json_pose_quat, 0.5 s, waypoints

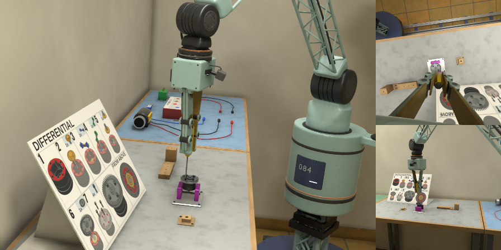R 870 -34 170, 0 0 -100, 95 33 0, 21. Base. Camera 1839 758 584, -74 -61 -28, -65 76 7
{"arm": {"position": [0.870, -0.034, 0.170], "rotation": [0.000, -0.580, -0.815, -0.001], "gripper": 0.021}, "base": [0.000, 0.000, 0.000]}

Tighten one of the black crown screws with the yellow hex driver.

{"arm": {"position": [0.870, -0.034, 0.166], "rotation": [0.001, -0.359, -0.933, -0.001], "gripper": 0.000}, "base": [0.000, 0.000, 0.001]}
